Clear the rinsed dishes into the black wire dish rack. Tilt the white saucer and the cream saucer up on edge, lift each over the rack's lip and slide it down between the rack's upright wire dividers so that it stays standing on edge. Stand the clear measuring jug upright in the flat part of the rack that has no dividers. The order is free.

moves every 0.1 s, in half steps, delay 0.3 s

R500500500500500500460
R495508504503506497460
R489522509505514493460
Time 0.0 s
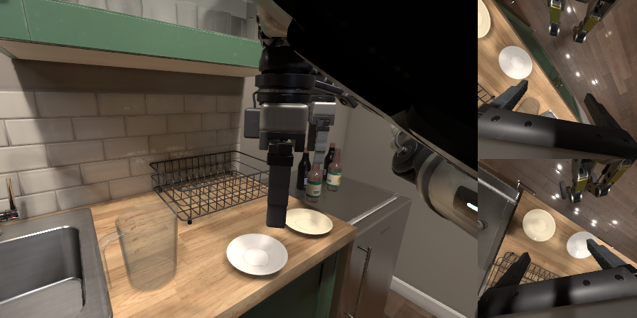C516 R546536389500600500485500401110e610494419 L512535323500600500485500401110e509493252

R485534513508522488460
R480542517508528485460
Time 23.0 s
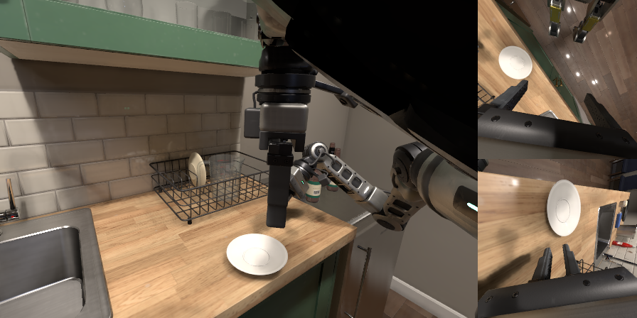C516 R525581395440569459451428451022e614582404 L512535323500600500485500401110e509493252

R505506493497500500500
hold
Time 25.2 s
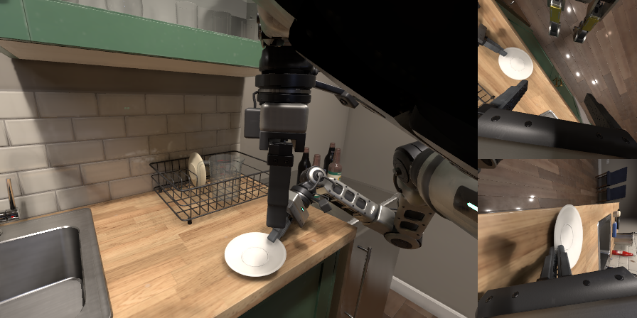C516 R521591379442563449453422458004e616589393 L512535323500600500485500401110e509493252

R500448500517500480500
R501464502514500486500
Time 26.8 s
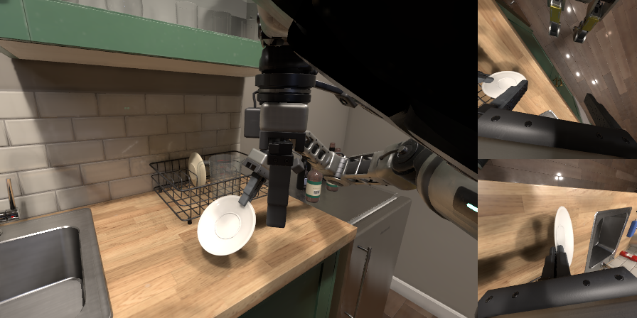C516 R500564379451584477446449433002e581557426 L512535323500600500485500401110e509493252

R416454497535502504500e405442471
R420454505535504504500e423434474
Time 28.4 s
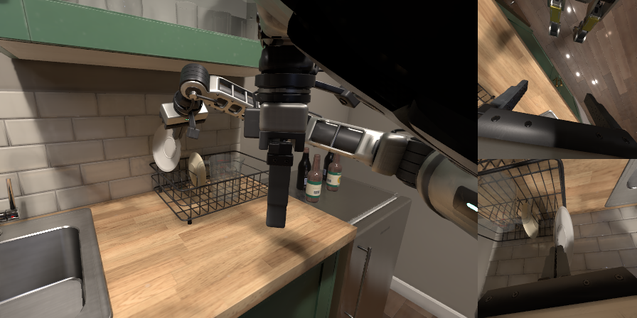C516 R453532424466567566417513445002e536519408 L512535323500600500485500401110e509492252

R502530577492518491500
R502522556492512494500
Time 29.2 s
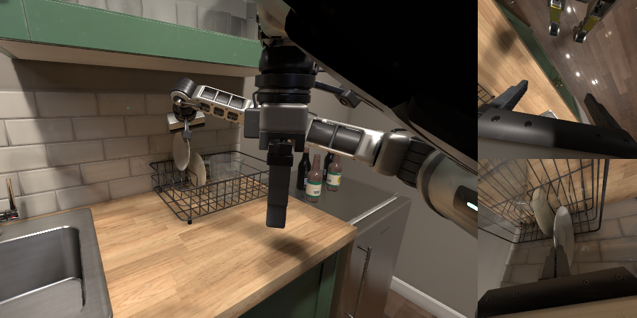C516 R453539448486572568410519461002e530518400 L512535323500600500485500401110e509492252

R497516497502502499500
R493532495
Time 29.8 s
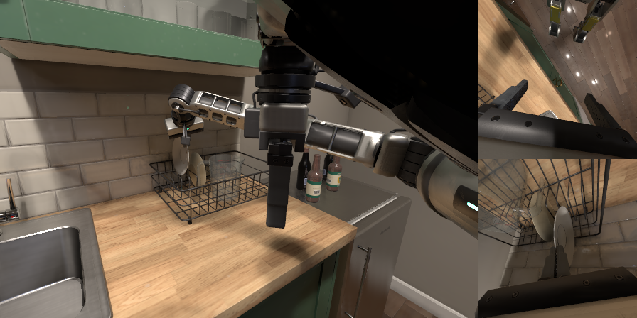C516 R452545447487572568410520461002e530520400 L512535323500600500485500401110e509492252

R493544495
R495542497
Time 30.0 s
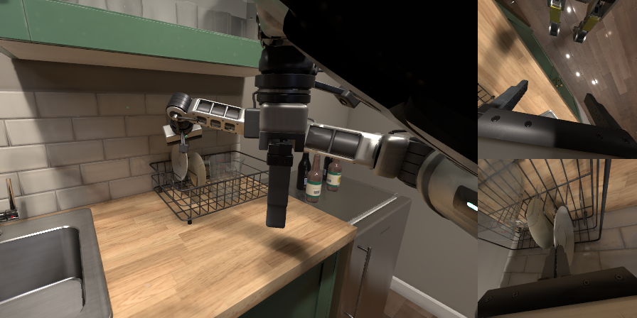C516 R451550446487572568410520462002e529522399 L512535323500600500485500401110e509492252

R497532497
R497522497
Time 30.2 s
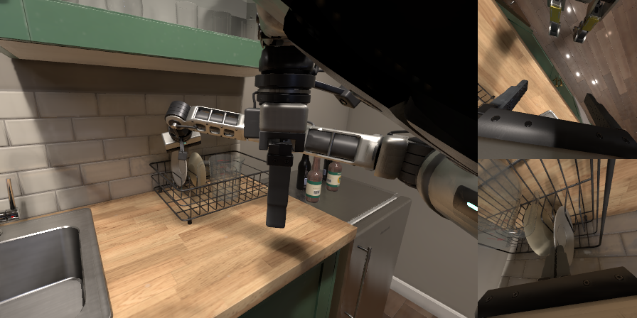C516 R451555446488572568410521462002e528525399 L512535323500600500485500401110e509492252

R499510498
hold
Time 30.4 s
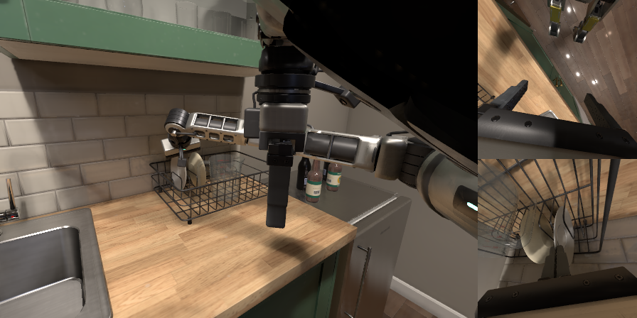C516 R450560445488572568410521462002e528527398 L512535323500600500485500401110e509492252

hold
hold
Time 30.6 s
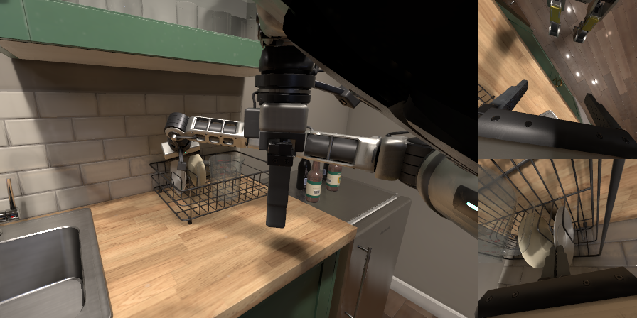C516 R450562445487572569410521462002e528528398 L512535323500600500485500401110e509492252

R500504500499500498534
hold
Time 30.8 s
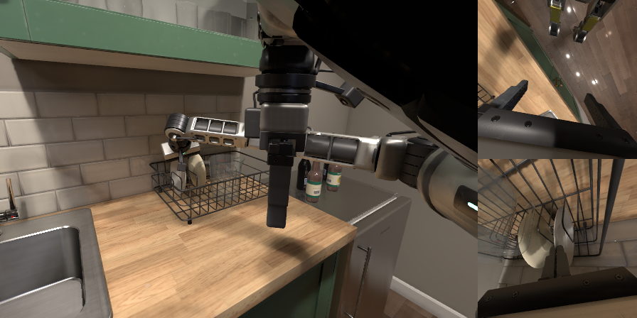C516 R450562445487571569410521462002e528528398 L512535323500600500485500401110e509492252

R500502500
hold
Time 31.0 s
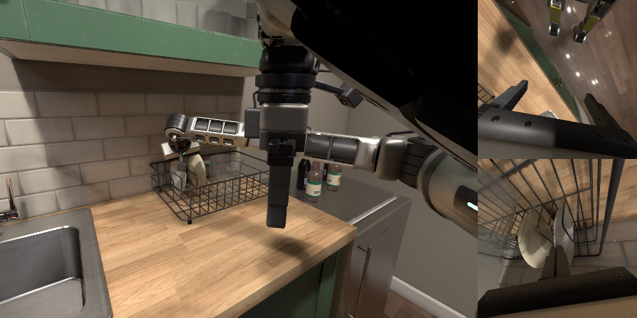C516 R450562445488572569410521462010e528528398 L512535323500600500485500401110e509492252

R502492493
R503480482
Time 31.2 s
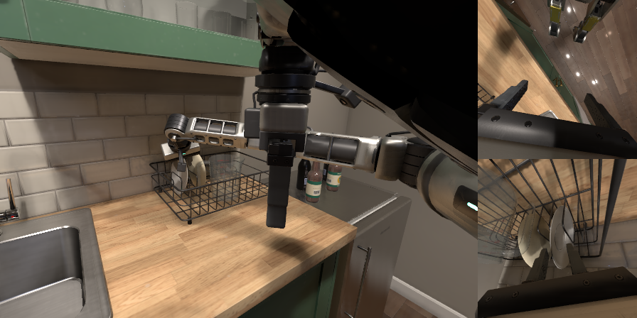C516 R450562445488572569410521462036e528529398 L512535323500600500485500401110e509493252

R506464466498500501500
R510452450497498503500
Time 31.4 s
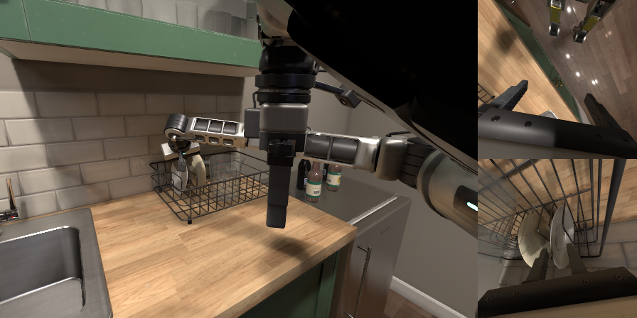C516 R450562445488572568410521462036e528529398 L512535323500600500485500401110e509493252

R518446438495498504500
R527448427495498504500
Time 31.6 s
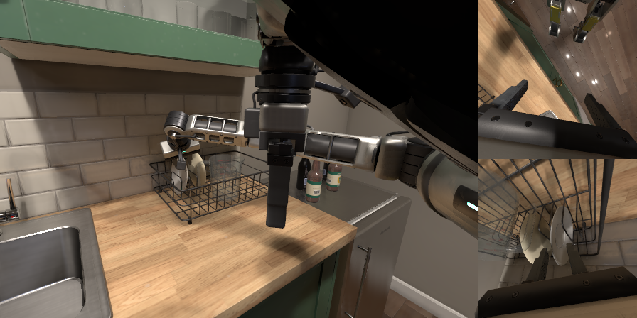C516 R450559442488572568410521462036e528528399 L512535323500600500485500401110e509492252

R536450425
R543452427e514470514
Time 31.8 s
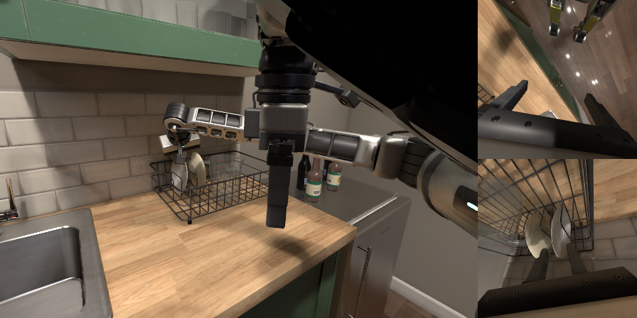C516 R452553436486573567410519461036e530526401 L512535323500600500485500401110e509492252

R544458437503502497500e515456508
R541466449505504493500e510454499
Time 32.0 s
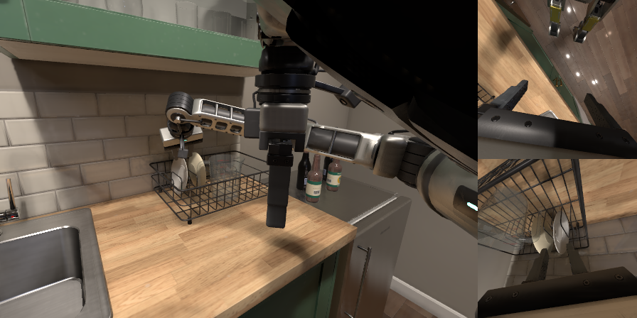C516 R455548427484573566410517460036e532524404 L512535323500600500485500401110e509492252

R528476465503504495500e503466495
R513490484e499484496
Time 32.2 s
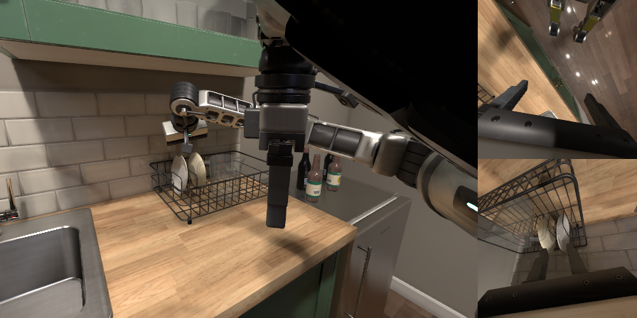C516 R460542420484573566410517460036e534521405 L512535323500600500485500401110e509493252

hold
hold
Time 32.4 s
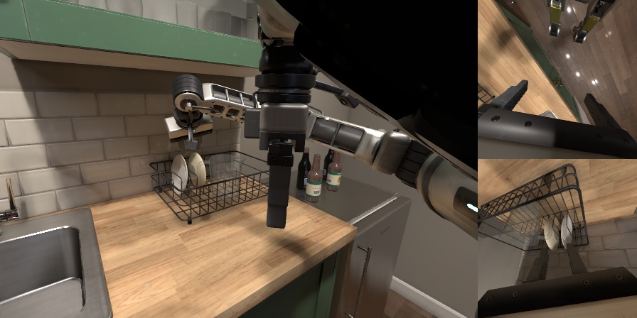C516 R464538414487572568410520462036e535514405 L512535323500600500485500401110e509493252

hold
hold
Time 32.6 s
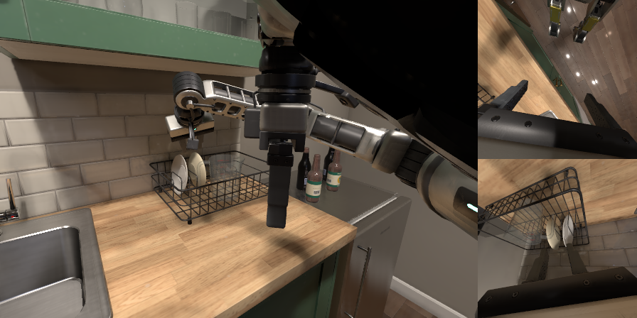C516 R465538413487572568410520462036e536514405 L512535323500600500485500401110e509493252

hold
hold
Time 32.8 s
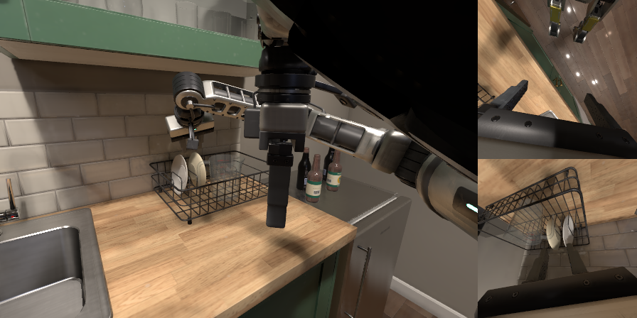C516 R465538414488572568410521462036e536514405 L512535323500600500485500401110e509493252

hold
hold
